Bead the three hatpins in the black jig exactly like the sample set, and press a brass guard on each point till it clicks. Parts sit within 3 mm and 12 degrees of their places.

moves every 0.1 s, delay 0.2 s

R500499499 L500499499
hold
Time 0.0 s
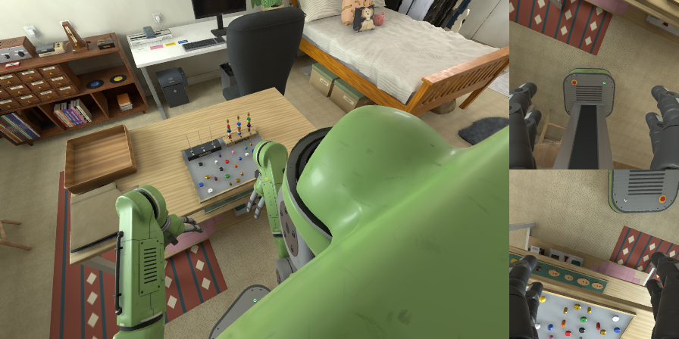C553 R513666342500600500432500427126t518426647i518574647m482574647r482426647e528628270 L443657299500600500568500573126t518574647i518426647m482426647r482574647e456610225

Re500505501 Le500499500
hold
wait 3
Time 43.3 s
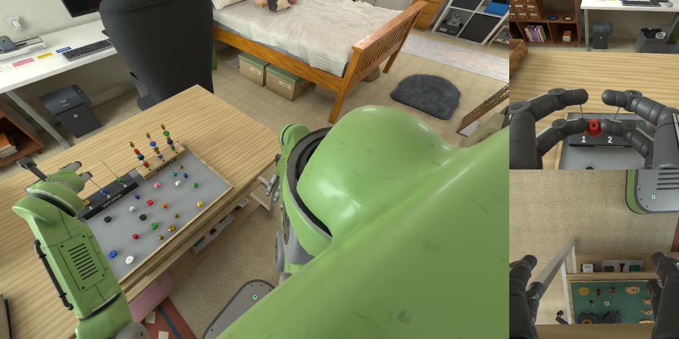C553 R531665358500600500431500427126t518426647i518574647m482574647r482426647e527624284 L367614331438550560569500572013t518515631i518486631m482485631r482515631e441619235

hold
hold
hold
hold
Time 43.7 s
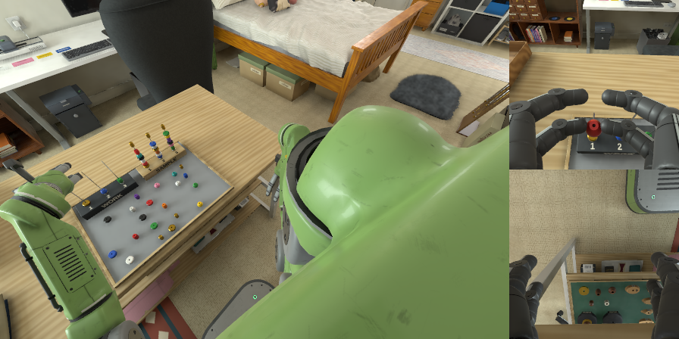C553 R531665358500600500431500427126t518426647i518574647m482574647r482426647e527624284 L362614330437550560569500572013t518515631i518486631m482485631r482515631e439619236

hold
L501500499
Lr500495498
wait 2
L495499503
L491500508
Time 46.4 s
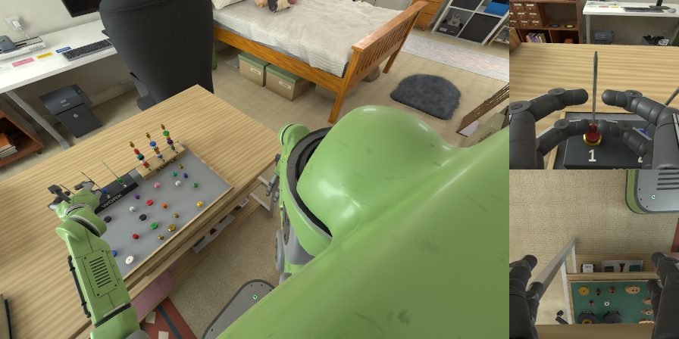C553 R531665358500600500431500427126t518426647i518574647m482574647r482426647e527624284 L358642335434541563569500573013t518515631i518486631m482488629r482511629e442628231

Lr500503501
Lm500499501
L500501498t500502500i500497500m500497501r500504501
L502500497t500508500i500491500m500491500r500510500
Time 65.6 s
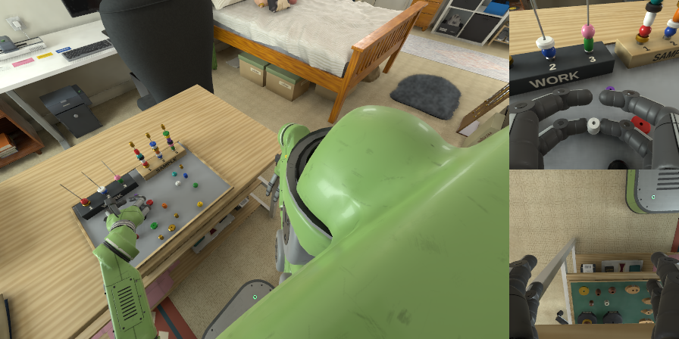C553 R531665358500600500431500427126t518426647i518574647m482574647r482426647e527624284 L395656333461550577589500545006t518512630i518490630m482486631r482514631e453636216

Lm500503499r500497499
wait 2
L500497499m500503499r500496499e500503501
L500492499
L499479498500499500500r500496498
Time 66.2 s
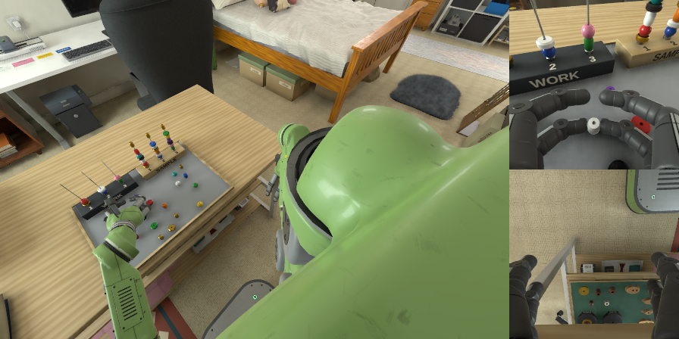C553 R531664358500600500431500427126t518426647i518574647m482574647r482426647e527624285 L395656333461551577589500545008t518512630i518488630m482486631r482514631e453636216

L497465498500497500500m500504498
L491456496500494500500r500496498
L484452494500491500500m500505498r500496498
L477453493500488500500
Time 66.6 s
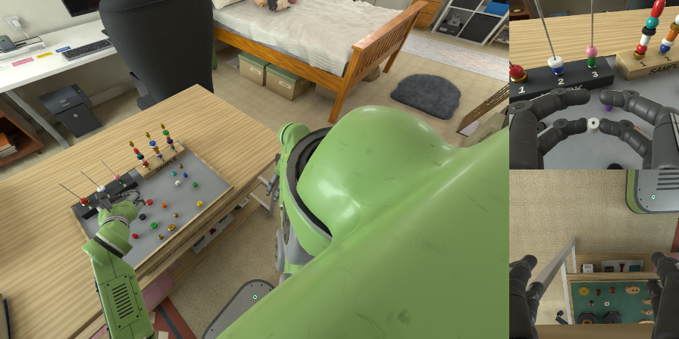C553 R531664358500600500431500427126t518426647i518574647m482574647r482426647e527623285 L394644332458551576588500548008t518512630i518488630m482486631r482513631e453635218

L471456493500487500500
L466460492500488500500m500505498r500495498
L463464492500489500500
L462471496500490501500r500495497
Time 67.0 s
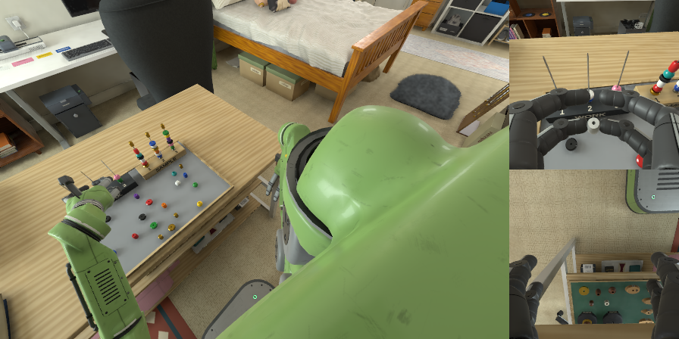C553 R531664358500600500431500427126t518426647i518574647m482574647r482426647e527623285 L382624329446550567578500562008t518512630i518488630m482487631r482513631e448630226

L463479499500492501500m500506497
L472488502500495500500
L483495504
L492499502
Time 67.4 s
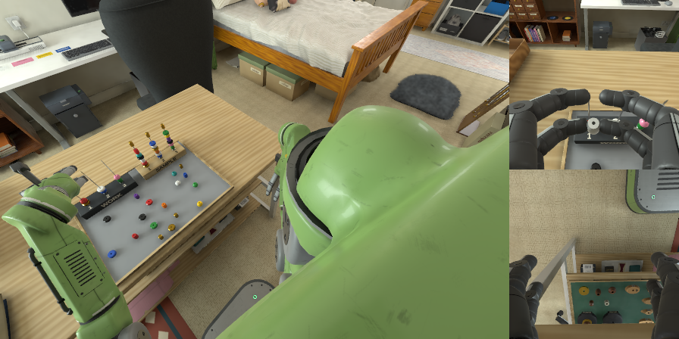C553 R531664358500600500431500427126t518426647i518574647m482574647r482426647e527623284 L366613328438550560569500572008t518512630i518488630m482487631r482513631e440624235

L498499500r500494497
hold
Lm500507497
hold
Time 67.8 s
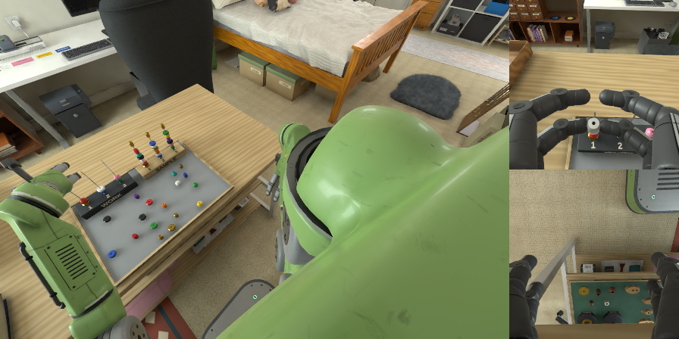C553 R531664358500600500431500427126t518426647i518574647m482574647r482426647e527623284 L362613330437551559569500573008t518512630i518488630m482487631r482513631e438622238

L498500502
L493500506
L491500509
L491501509
L493502506m500507497r500493497
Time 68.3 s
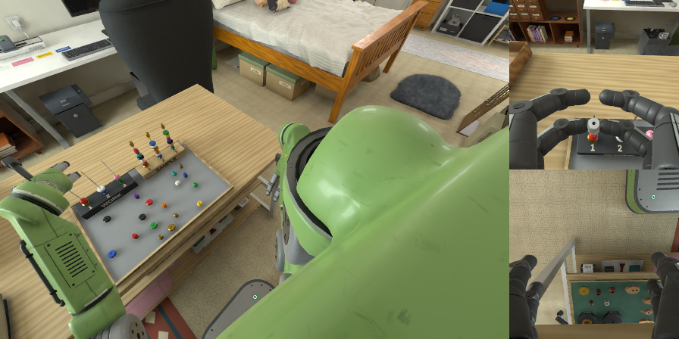C553 R531664358500600500431500427126t518426647i518574647m482574647r482426647e527623284 L361613331437550559569500573008t518512630i518488630m482487631r482513631e437621239

L497504502
L499503500
L500502499
L500503499
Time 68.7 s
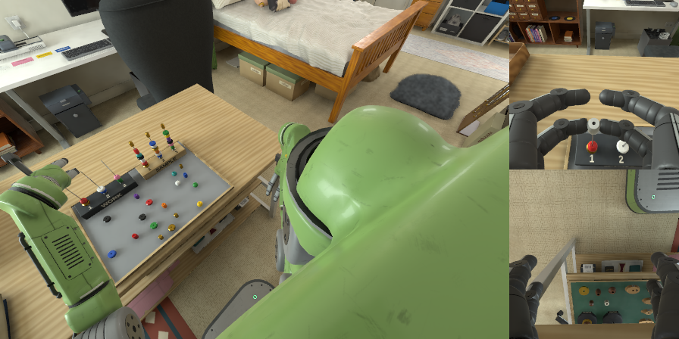C553 R531664358500600500431500427126t518426647i518574647m482574647r482426647e527623284 L358615334437551559569500573008t518512630i518488630m482487631r482513631e435620241

L501504499
L501508498501500501500m500508497
L501514498503500503500
L501523498503500503500m500508496
